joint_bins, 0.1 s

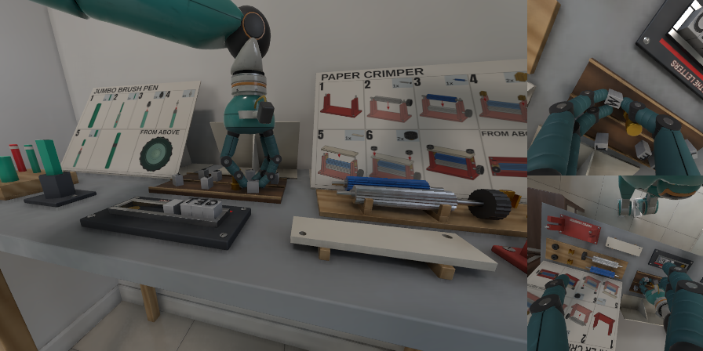R joints 7 138 68 108 -37 102 154, 321 -187 1123, 0 0 -100, 0 100 0, 126, tips 0 -75 146, 12 74 147, -12 74 147. L joints 125 36 -86 87 100 -81 -1, 509 -30 832, 0 -1 -100, -21 98 -1, 12, tips 0 16 145, 12 -17 146, -12 -10 145. Torso joints 356. Base. Camera 184 -12 926, 96 -12 -26, -13 -99 0

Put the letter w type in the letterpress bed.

128 128 128 128 128 128 128 255 128 128 128 128 128 128 128 128 128 129 128 129 128 129 127 128 1 128 128 128 128 129 128 128 128 128 128 128 128 128
